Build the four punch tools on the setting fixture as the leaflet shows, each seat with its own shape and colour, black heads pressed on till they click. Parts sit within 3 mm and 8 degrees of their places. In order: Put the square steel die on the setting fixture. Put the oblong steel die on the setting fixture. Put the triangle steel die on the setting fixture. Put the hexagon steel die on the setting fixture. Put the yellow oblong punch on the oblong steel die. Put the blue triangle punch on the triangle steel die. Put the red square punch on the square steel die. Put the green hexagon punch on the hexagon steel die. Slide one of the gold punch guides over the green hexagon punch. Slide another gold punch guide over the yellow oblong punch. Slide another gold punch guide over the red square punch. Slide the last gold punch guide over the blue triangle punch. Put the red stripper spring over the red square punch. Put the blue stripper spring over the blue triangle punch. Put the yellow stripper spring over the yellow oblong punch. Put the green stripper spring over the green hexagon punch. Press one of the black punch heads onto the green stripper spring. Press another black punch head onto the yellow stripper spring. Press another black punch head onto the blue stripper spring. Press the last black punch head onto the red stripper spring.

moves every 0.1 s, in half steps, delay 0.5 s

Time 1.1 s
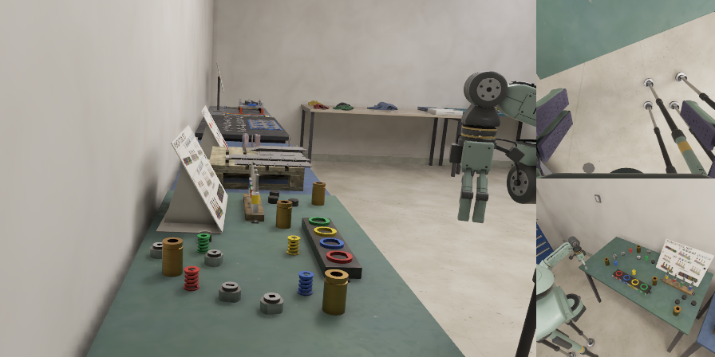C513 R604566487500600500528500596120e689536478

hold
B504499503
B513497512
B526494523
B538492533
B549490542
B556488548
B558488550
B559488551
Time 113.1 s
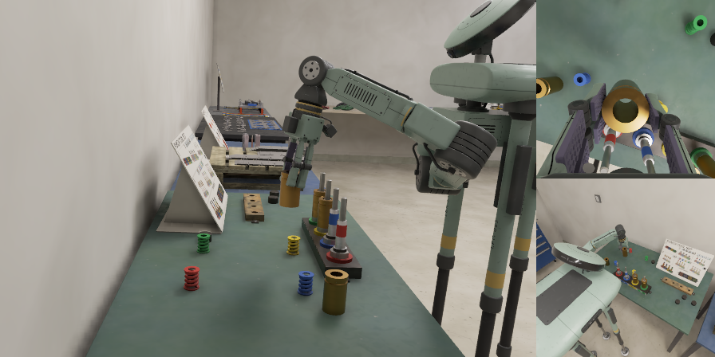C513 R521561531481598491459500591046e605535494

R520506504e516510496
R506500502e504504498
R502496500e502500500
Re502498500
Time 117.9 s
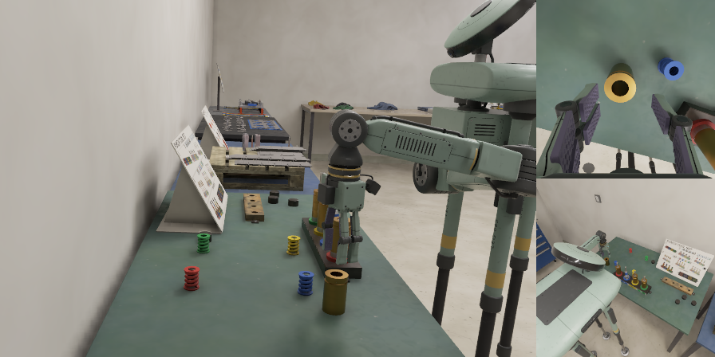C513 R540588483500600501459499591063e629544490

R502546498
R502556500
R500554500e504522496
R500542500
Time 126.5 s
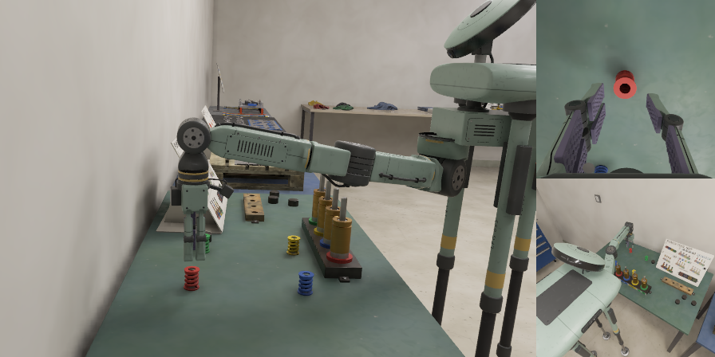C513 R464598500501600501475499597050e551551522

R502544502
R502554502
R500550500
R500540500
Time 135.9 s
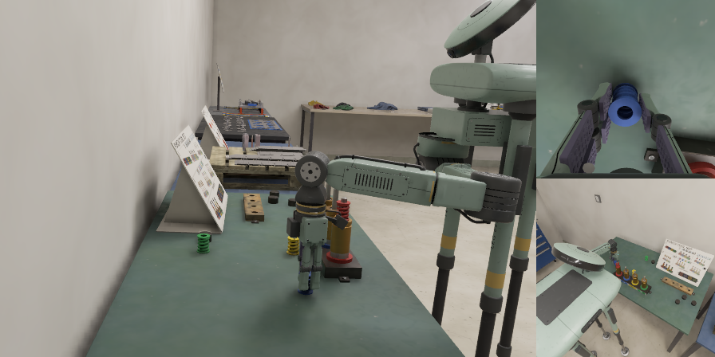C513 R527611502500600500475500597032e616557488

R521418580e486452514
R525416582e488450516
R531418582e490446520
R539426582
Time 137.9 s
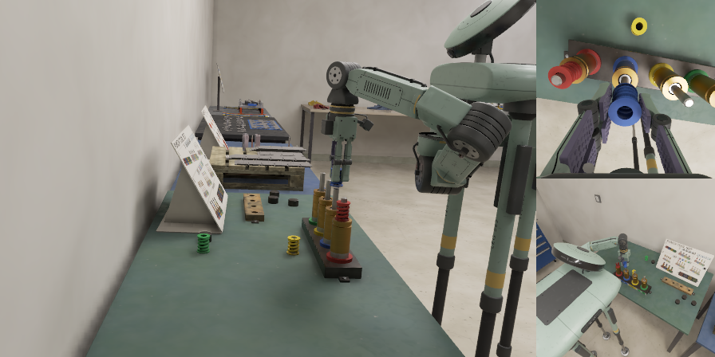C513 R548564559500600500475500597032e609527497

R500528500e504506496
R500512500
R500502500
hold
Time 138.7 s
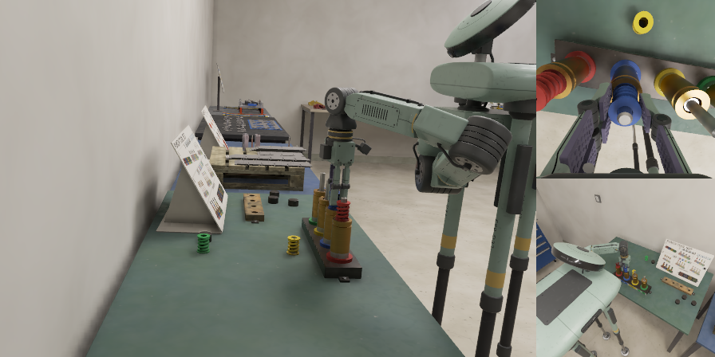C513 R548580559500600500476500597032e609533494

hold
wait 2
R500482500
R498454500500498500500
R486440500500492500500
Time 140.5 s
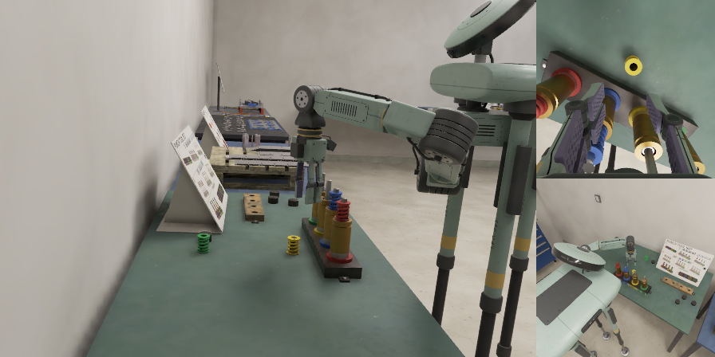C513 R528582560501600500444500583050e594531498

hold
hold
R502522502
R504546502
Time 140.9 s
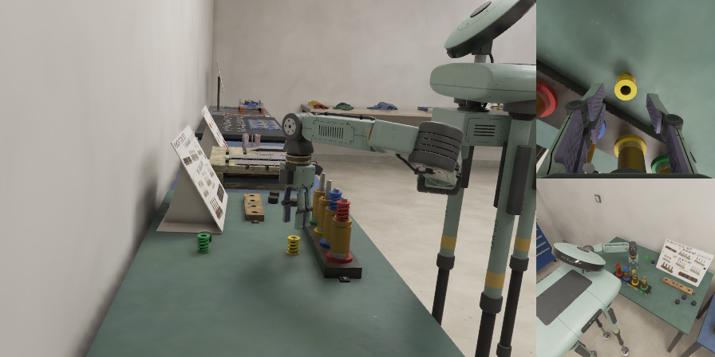C513 R523597560501600500437500578050e589536498

R504554502
R502550502
R500540500
R500528500500500500460e496506500
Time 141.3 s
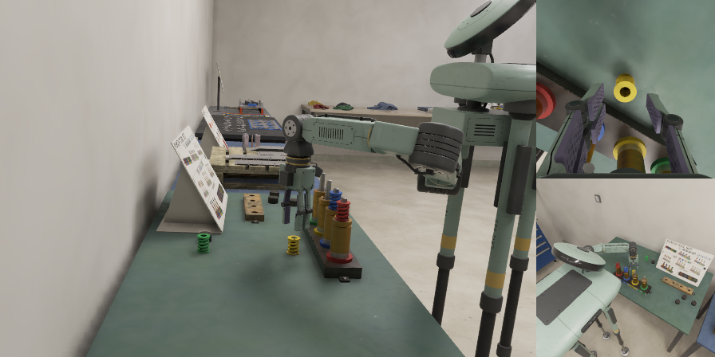C513 R523598560500600500437500577050e589536498

R500516500500500500460
R500506500500500500460
R500502500500500500460
R500500500500500500464
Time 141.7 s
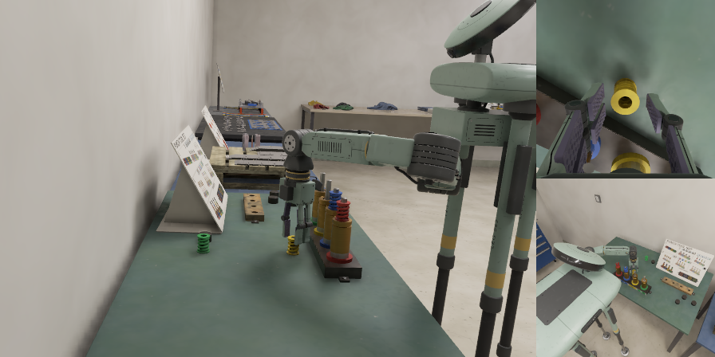C513 R523609560500600500437500577050e588542497

hold
hold
R502476500
R504450502
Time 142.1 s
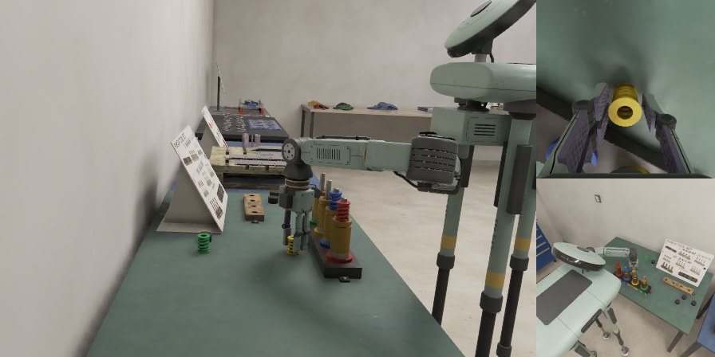C513 R523613560500600500437500578036e587543497

R510426510
R516412518e510454512
R526402526e510452514
R536402534e498482508
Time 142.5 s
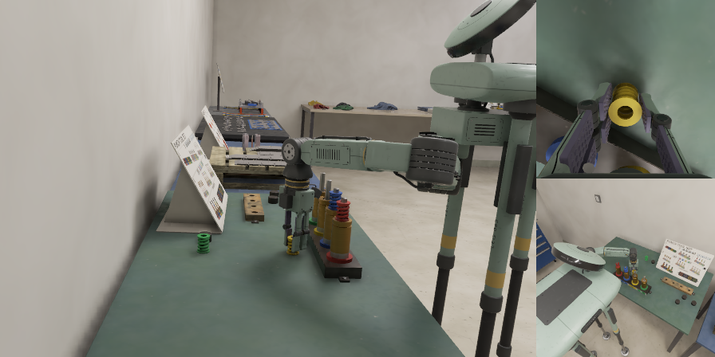C513 R523613561500600500437500578032e587543497

R540402538e494484510
R540404538
R540408538
R541414541
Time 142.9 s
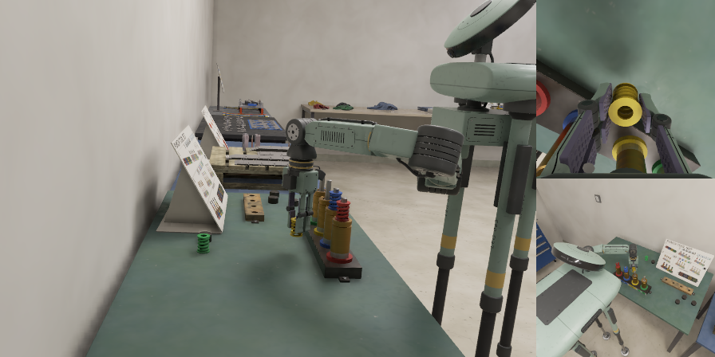C513 R525598563500600500437499577032e589536498

R543442545
R543468547e478494512
R536492536e474510506
R524508524e484508502
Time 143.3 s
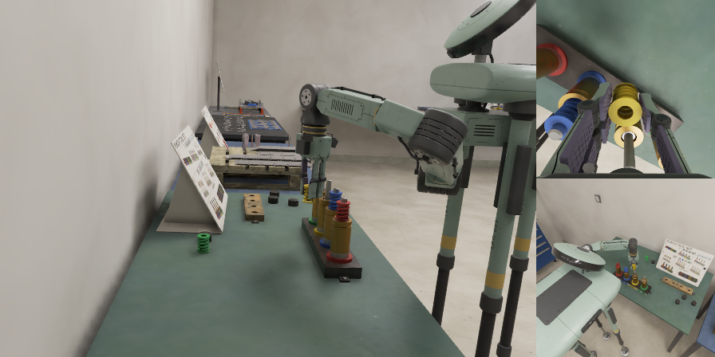C513 R534576570499600500437499577032e590530500

R512510510
R504504504
hold
hold
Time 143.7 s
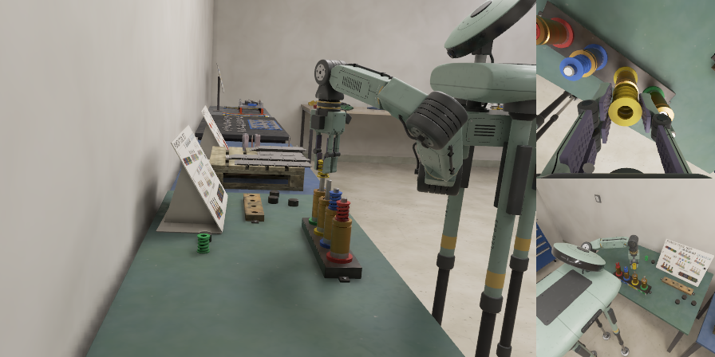C513 R543562580499600500437500577032e588523504

R500504500
R502510500
R502526500
R500544500
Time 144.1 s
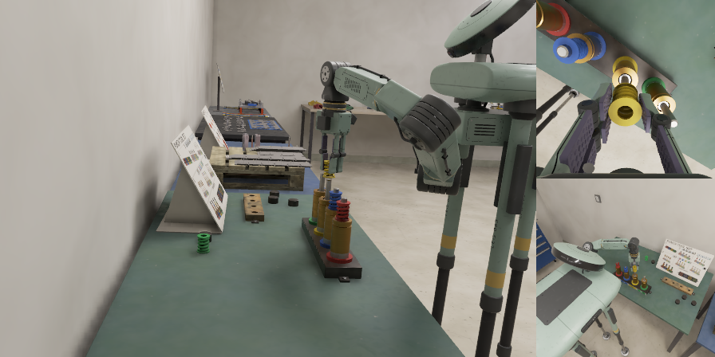C513 R546564583500600500437500577032e586524505

R500554500
R500556500
R500544500
R500528500
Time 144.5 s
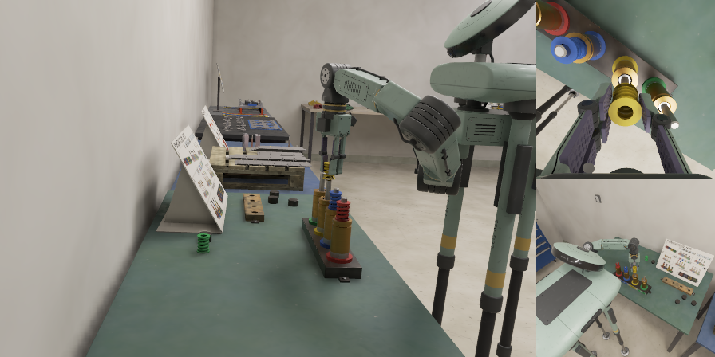C513 R547566583500600500437500578032e586525504

R500512500
hold
R500502500
hold
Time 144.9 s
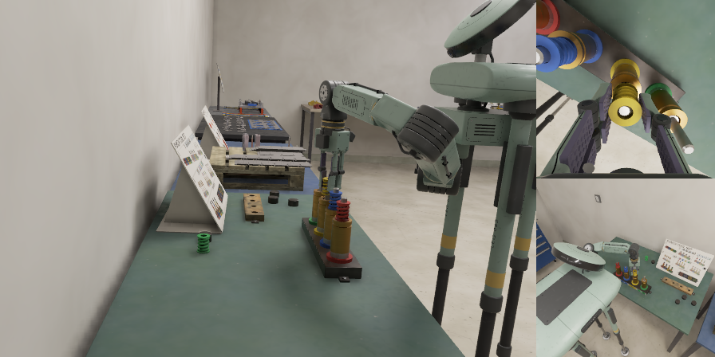C513 R547577583500600500437500577032e585529502

R500502500500500500518
hold
hold
hold
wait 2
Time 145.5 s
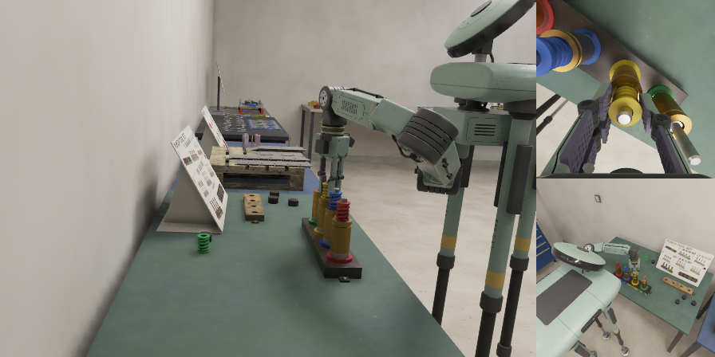C513 R547580583500600500437500577032e585531502

R500496500
R500474500
R496450498e506476510
R484440496
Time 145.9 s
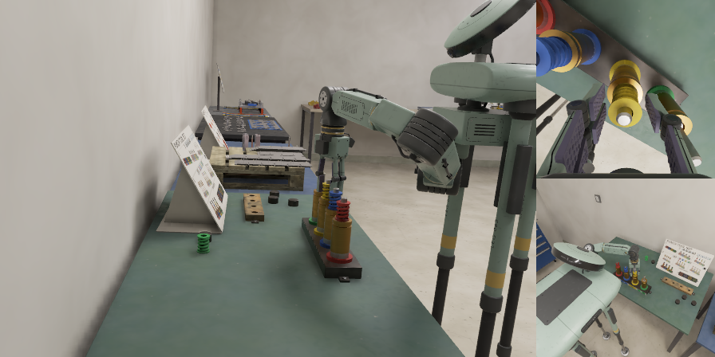C513 R547580583500600500437500577050e585531502

R470448490
R444472481
R420498475
R406522469
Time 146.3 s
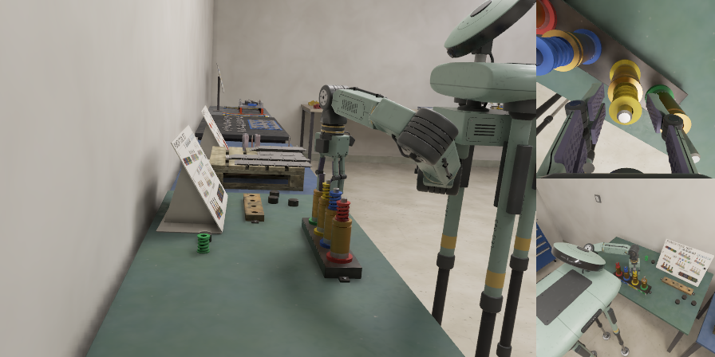C513 R547578583500600500437500577050e585530502

R400538467e466520510
R398546467
R396546467
R396546465
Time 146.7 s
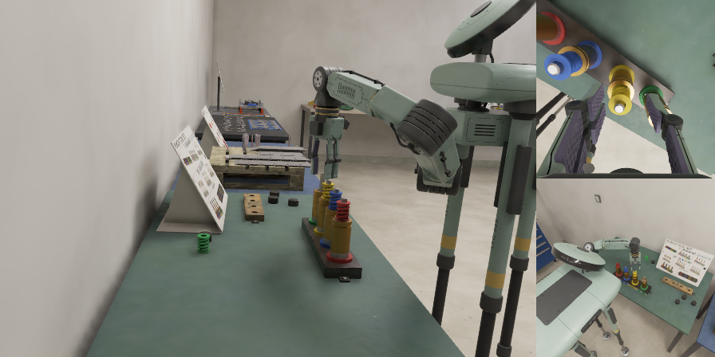C513 R540567581500600501437500578050e584527504

R396546465e458526519
R400546467e458522523
R396546467e454526529
R398546467e452530533
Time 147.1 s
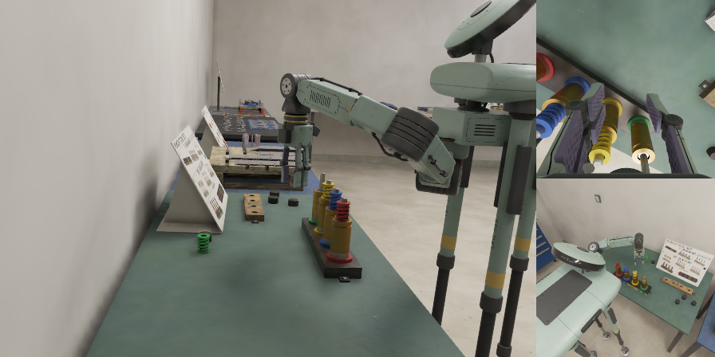C513 R518574574501600501437500578050e576532507

R398546467e452530537
R404542469e449526543
R416538471e457524541
R434530477e466522536
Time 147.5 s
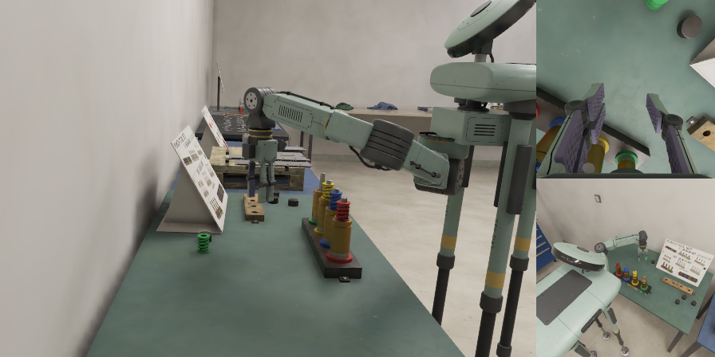C513 R496583566501600501437500578050e565538511

R456522485e478512526
R478512494
hold
R498500500
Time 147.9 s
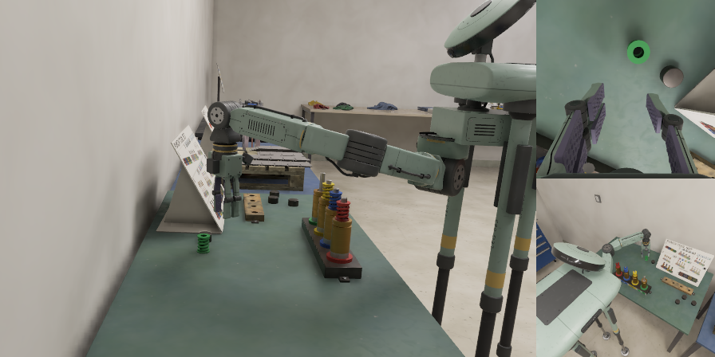C513 R474593559502600501437500577050e554544520

hold
R500504500
R500522500
R500544498
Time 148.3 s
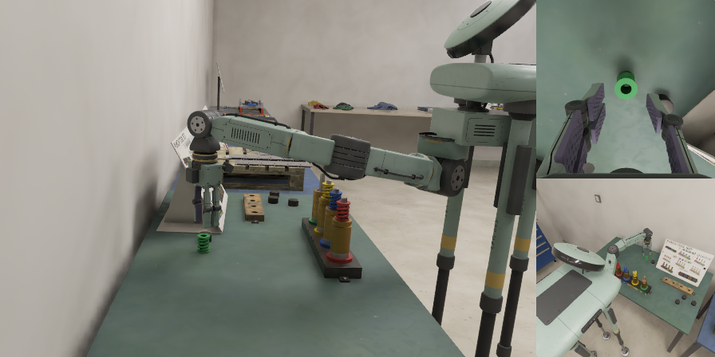C513 R464598556501600501437500577050e548548527

R500554498
R500552500
R500542500
R500528500500500500460
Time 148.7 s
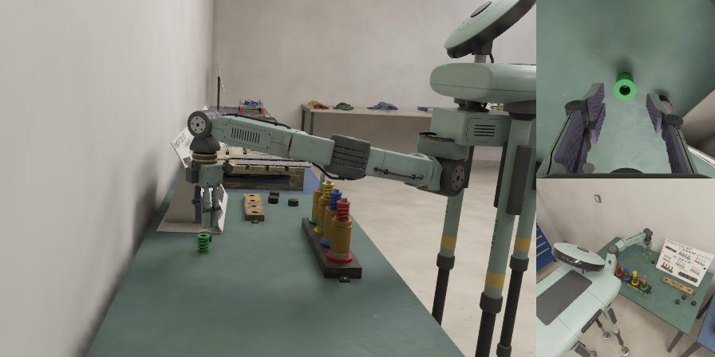C513 R464598556500600500437500578050e548548526

R502516500500500500460
R500506500500500500460
R500500500500500500460
R500500500500500500465
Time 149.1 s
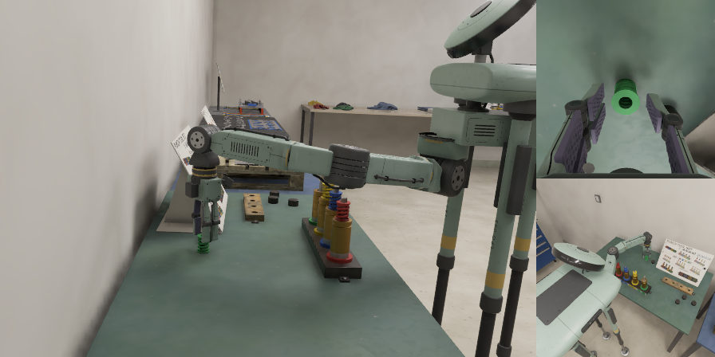C513 R464608555500600500437500578050e548553525

hold
hold
R512480508e510482492
R526458516e516470486
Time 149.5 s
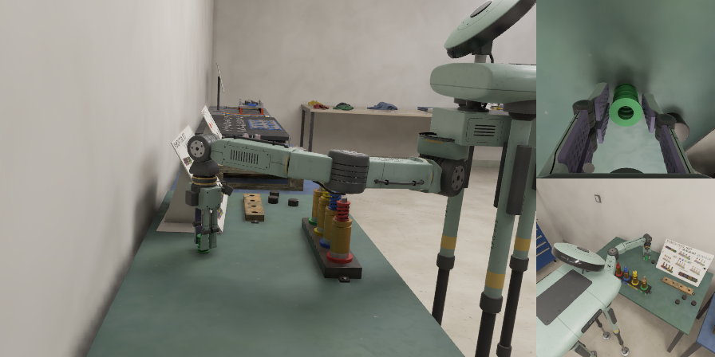C513 R464613555500600500437500577035e548556524

R550444531e522466478
R569446545e532468470
R581446551e534466470
R587442555e532468474
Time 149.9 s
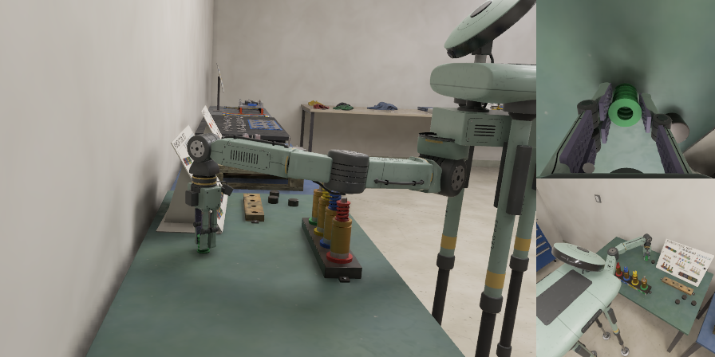C513 R464613556500600500437500577032e548556524

R587442553e528464482
R587444555e526464486
R587444557e524464490
R587442557e522462496
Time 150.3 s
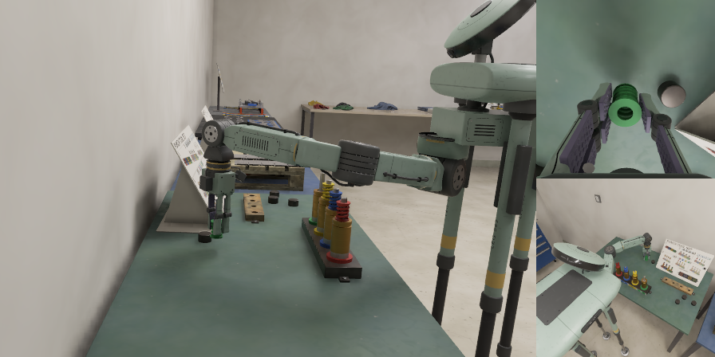C513 R474602562499600500437500577032e554549519

R589442557
R589442557
R587442555
R589442555e514456512
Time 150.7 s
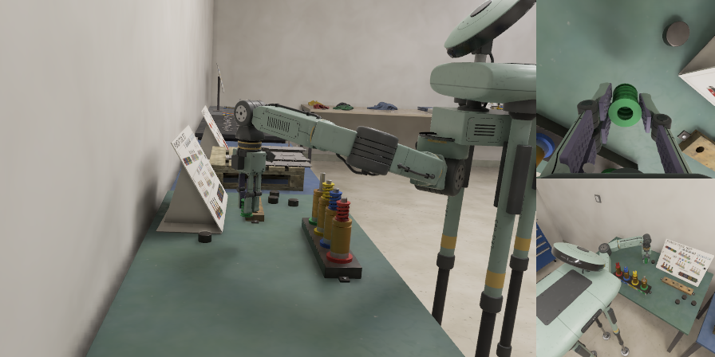C513 R493590574499600500437500577032e561541515

R589442557
R587444557
R581458555e486490520
R573474549e478500520
